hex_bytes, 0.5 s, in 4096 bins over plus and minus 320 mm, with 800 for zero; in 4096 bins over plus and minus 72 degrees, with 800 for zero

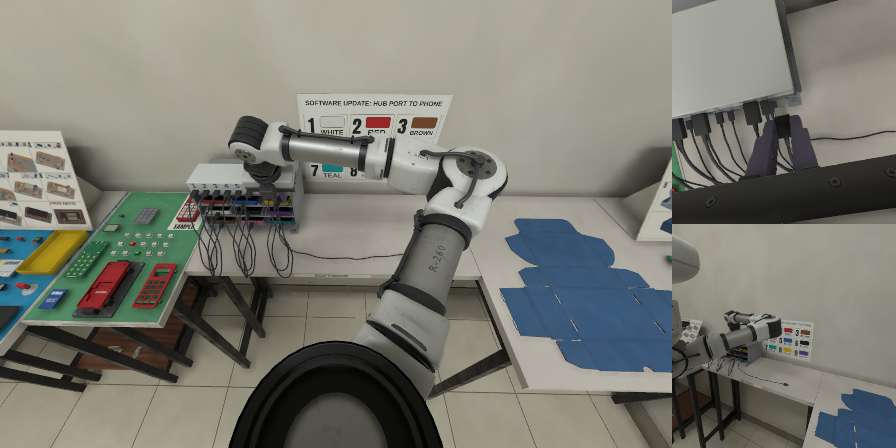R -150 441 481, 0 94 35, 100 0 -2, 15. Base. Head 0 49. Camera 615, 0 75 66, 100 0 0

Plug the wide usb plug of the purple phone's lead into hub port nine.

8317FF813800800800FFF800800800800800
